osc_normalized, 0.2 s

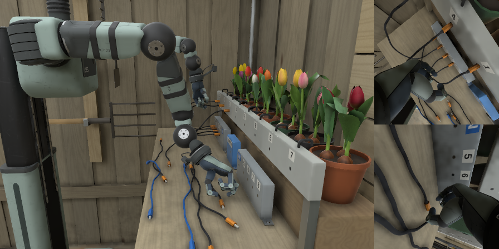R 536 -270 822, 0 -58 -81, 100 -1 1, 12, tips 14 22 90, 14 57 92, 5 37 62, -9 34 55. L 554 222 983, 30 -70 -65, 9 -66 75, 12, tips 14 -22 90, 14 -57 91, 6 -37 63, -8 -34 55. Base. Camera 405 -891 1198, 5 96 -26, 100 -6 -1

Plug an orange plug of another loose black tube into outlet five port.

[-0.001, -0.023, -0.065, -0.002, 0.002, 0.011, 0.69, 0.000, 0.000, 0.000, 0.000, 0.000, 0.000, 0.000, 0.000, 0.000, 0.000, 0.000, 0.000, 0.000, 0.000, 0.000, 0.000, 0.000, 0.000, 0.70, 0.000, 0.000, 0.000, 0.000, 0.000, 0.000, 0.000, 0.000, 0.000, 0.000, 0.000, 0.000, 0.000, 0.000, 0.000]
